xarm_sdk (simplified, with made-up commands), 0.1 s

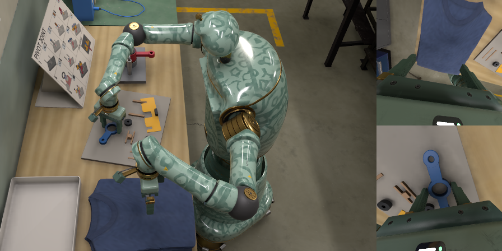R 541 -12 828, 0 0 -100, 84 -54 0, 58. L 438 415 1024, 0 0 -100, 0 -100 0, 110. Base. Camera 500 1082 2164, -15 -62 -77, -99 15 7
right.set_servo_cartesian([541.0, -11.5, 827.7, -180.0, 0.2, 57.4])
right.set_gripper_position(444)
left.set_servo_cartesian([437.7, 415.1, 1024.4, 180.0, 0.0, 0.1])
left.set_gripper_position(850)
base.move(0.0, 0.0, 0.0)

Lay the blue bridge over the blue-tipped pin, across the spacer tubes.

right.set_servo_cartesian([540.7, -11.2, 828.1, -180.0, 0.2, 57.4])
right.set_gripper_position(333)
left.set_servo_cartesian([437.7, 415.0, 1024.4, 180.0, 0.0, 0.1])
base.move(0.0, -0.1, 0.0)
